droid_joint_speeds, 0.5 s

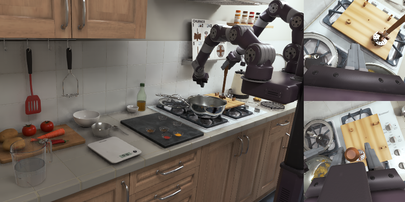R joints 7 2 52 94 0 -7 0, 526 -250 316, 62 -8 -78, -13 -99 0, 49. L joints -16 60 18 68 92 34 49, 588 -97 194, 30 -67 -68, -91 -41 1, 0. Torso joints 972. Base. Camera -563 1348 603, 72 -63 -29, -64 -77 6

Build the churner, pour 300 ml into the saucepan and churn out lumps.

[0.00, 0.51, -0.48, -0.49, -0.10, 1.34, 0.10, 0.48, 0.00, 0.00, 0.00, 0.00, 0.00, 0.00, 0.00, 1.00, 0.000, 0.000, 0.000, 0.000]
